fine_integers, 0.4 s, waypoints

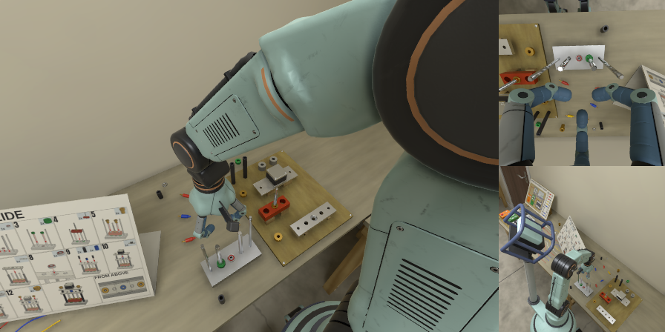R 316 76 186, 0 0 -100, 52 85 0, 34, tips 0 -25 132, 22 12 133, -21 12 133. Base. Camera 37 167 697, 56 -37 -74, -55 -84 0
31614,7640,18626,-8458,-30205,1,3355,0,-2504,13247,2155,1240,13261,-2103,1241,13250,0,0,0

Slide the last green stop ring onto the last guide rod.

37763,2425,17626,-14651,-27736,126,3406,0,-2449,13193,2182,1223,13203,-2167,1277,13221,16,-29,-1
